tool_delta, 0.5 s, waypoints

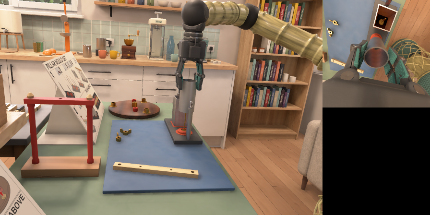R 107 170 880, 1 100 0, 99 -1 14, 54. Camera 378, 2 28 96, 100 -7 0

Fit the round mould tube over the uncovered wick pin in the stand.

R500500571500500500490
